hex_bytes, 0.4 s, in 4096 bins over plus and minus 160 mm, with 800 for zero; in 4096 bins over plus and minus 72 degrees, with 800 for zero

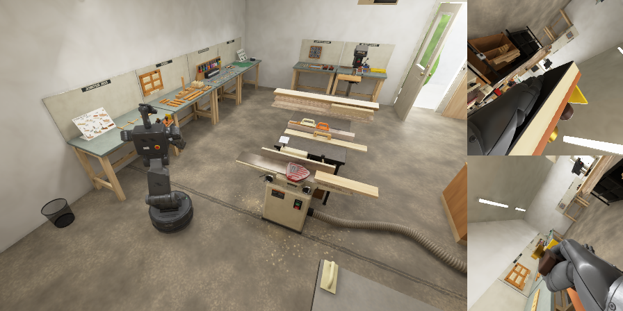R -895 1128 2223, -56 -16 81, 83 -7 56, 0, tips 17 48 116, 21 53 124, 5 35 119, -11 41 118, -26 54 108. L -827 1191 2319, 39 -89 25, -75 -47 -47, 28, tips 51 -105 74, 27 -143 97, 4 -153 102, -18 -145 98, -40 -122 85. Base. Camera 2289, -1 59 80, 100 1 0

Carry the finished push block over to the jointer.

800800800800800800FFF8008008008008008008008008007FF8128037E980A802800800800800800800B528008008008008008008008008008008008008008008007D37567ED
